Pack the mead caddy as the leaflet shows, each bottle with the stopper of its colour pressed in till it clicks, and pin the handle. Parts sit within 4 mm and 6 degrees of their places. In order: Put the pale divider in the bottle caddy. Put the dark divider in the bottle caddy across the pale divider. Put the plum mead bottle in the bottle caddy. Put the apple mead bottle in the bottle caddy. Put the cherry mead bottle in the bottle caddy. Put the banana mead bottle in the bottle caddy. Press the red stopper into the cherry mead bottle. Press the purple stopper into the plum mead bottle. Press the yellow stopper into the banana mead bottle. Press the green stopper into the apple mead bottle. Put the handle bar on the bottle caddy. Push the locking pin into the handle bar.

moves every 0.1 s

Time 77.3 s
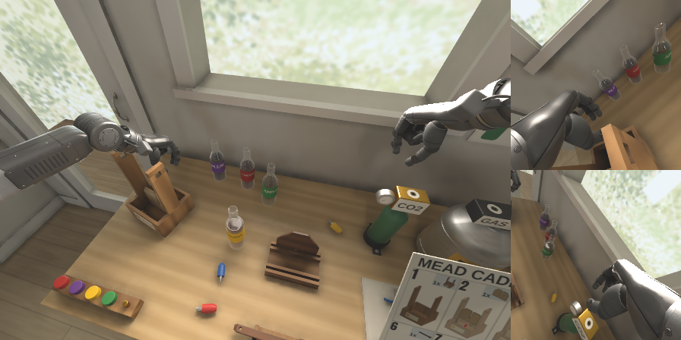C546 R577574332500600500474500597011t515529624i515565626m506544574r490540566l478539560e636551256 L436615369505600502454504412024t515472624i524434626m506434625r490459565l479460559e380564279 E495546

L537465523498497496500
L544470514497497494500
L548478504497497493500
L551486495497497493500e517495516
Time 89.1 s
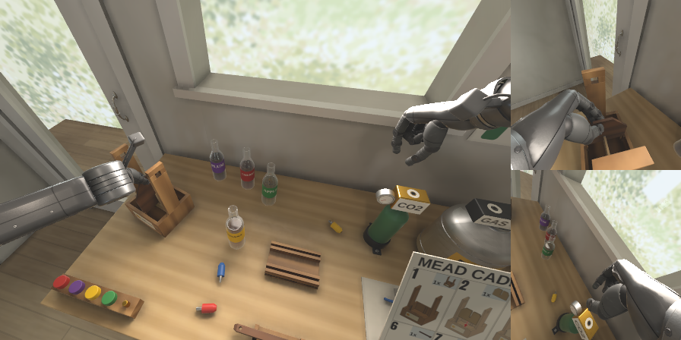C546 R577574333500600500474500597011t515529624i515565626m506544574r490540566l478539560e636551257 L418620354521586546591501458001t515462624i524448626m506446625r490457556l478458551e374573267 E495546

L500519500
L499521499e502506500
L499521499e502505501
L499518499
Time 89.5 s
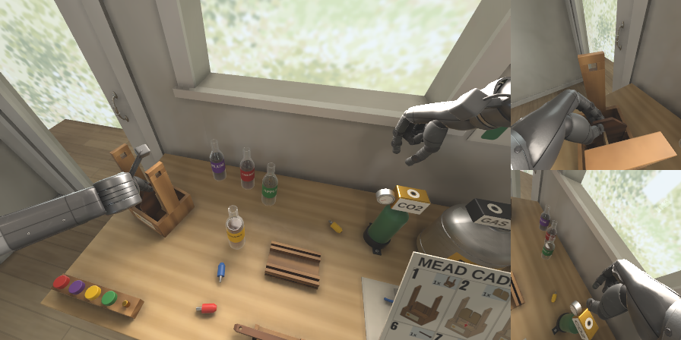C546 R577574332500600500474500597011t515529624i515565626m506544574r490540566l478539560e636551257 L418629354521586546591501458001t515462624i524448626m506446625r490457556l478458551e375576268 E495546

L499515499
L500510500
L500505500
hold
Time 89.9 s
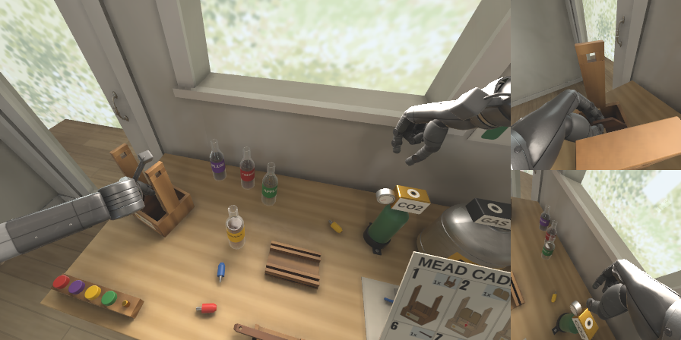C546 R577574333500600500474500597011t515529624i515565626m506544574r490540566l478539560e636551257 L418632354521586546591501458001t515463625i525447626m506445625r490457556l478458551e376578268 E495546

hold
Lt501494499i499504499m500502499
Lt499500500i500501500m500501500
Lt500501500i500499500m500499500
Lt500501500i500498500m500498500
Lt500502500i500497500m500497500
Lt500503500i500497500m500497500
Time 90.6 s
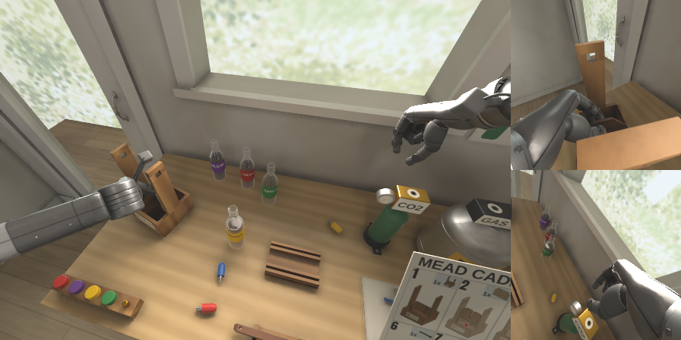C546 R577574333500600500474500597011t515529624i515565626m506544574r490540566l478539560e636551257 L418632354521586546591501458006t514465625i525445626m506443625r490457556l478458551e376577268 E495546

Lt500504500i500493500m500496500r500500503l500500502
Lt501502500r500501504l500501503
Li499496500r500502507l501502506
Ll500501503
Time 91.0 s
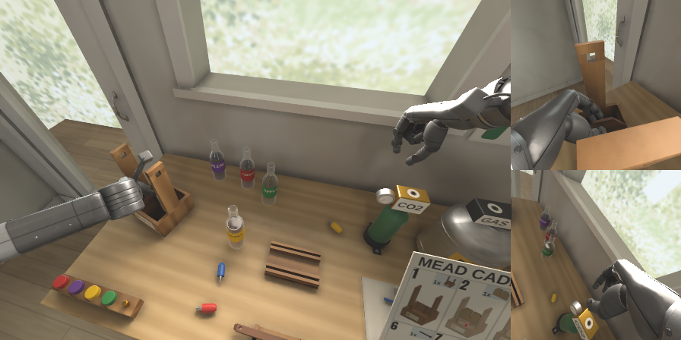C546 R577574333500600500474500597011t515529624i515565626m506544574r490540566l478539560e636551257 L418632354521586546591501458014t515468625i524439626m506439625r490459562l479460556e376577268 E495546

L500492500500501501500t500504500i499496499m500496500r500499503
L500478500t500509500i500491499m500490500r500500502l500500502
L504463504500505503500t500514500i500486500m500485500r500500502
L510452510499511505500t500512500i500488500m500488500e498480507
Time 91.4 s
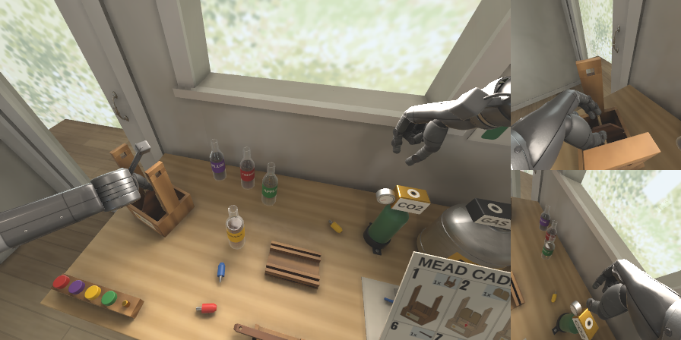C546 R577574333500600500474500597011t515529624i515565626m506544574r490540566l478539560e636551257 L420622356520587545589503454036t515478625i524427625m506427625r490459565l478460558e375575268 E495546

L514446515498516508500m500493500r500501501l500500502e500477511
L515444516498518509500r500501501e501475512
L516446516498519509500e503476513
L516448516499519509500l501501501
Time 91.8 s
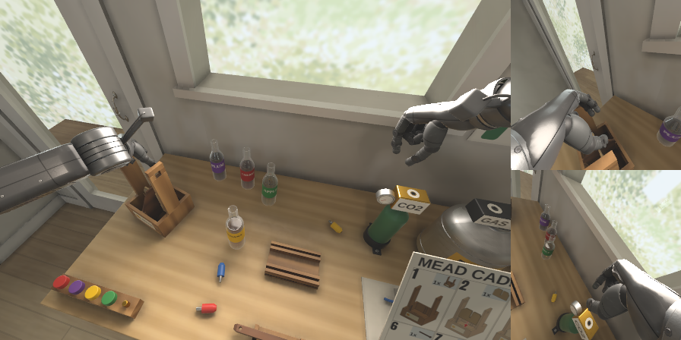C546 R577574332500600500474500597011t515529624i515565626m506544574r490540566l478539560e636551257 L425603361520590538576511435045t515483625i523423625m506423625r490460566l478460559e375565273 E495546

L516453516499519509500
L515460515499518509500
L516470515498518509500
L516478516498518509500
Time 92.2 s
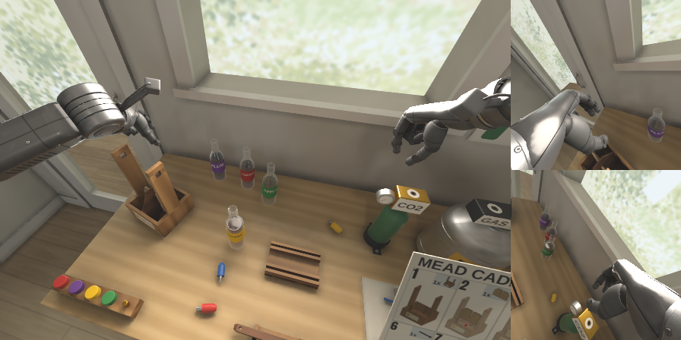C546 R577574333500600500474500597011t515529624i515565626m506544574r490540566l478539560e636551257 L432586368517594530551518416046t515483625i523423625m506423625r490460566l479461560e378558278 E495546

L516487516499518509500
L515494515499519509500e509493511
L516503515499519509500e509494511
L516507515499518509500
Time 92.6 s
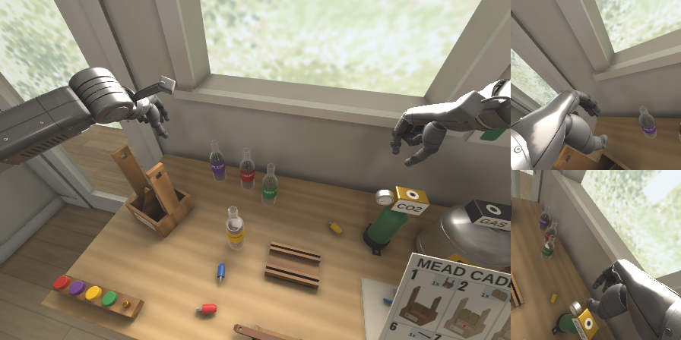C546 R577574333500600500474500597011t515529624i515565626m506544574r490540566l478539560e636551256 L439585375511596525525521406046t515483625i523423625m506423625r490460566l479461560e382555283 E495546

L515512514499518509500
L516509515499518508500
L516511515499518509500
L516512514499518509500
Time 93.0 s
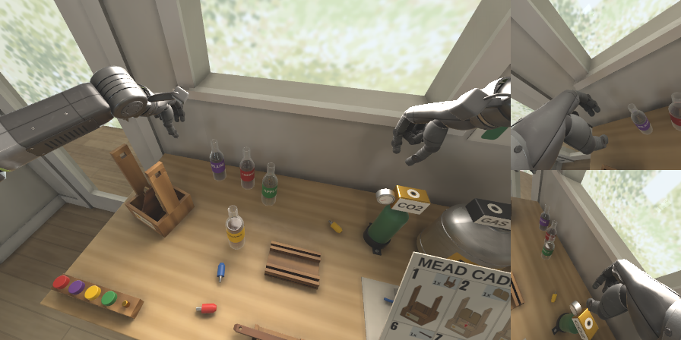C546 R577574332500600500474500597011t515529624i515565626m506544574r490540566l478539560e636551256 L446590381504598520497520402046t515483625i523423625m506423625r490460566l479461560e387556289 E495546

L516512514499518509500
L515511514498518509500
L516511514498518509500
L516511515499518509500
